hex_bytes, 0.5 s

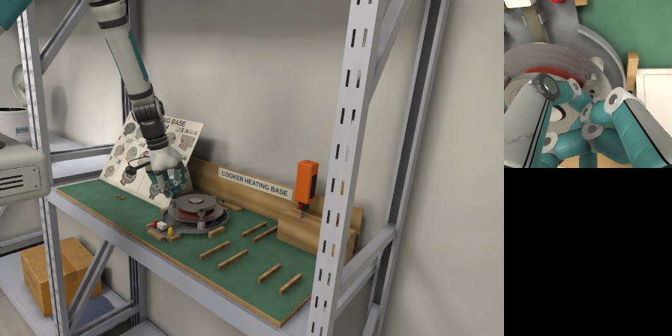R -207 361 917, 26 96 7, 14 -11 98, 5, tips 0 -6 133, -14 5 114, 8 10 134, -7 10 134, 21 7 88. Base. Camera 451, 2 28 96, 100 -6 0

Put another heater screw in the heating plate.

8247E7811800800800FFF800800800800800800800800800800800800800800800800800800
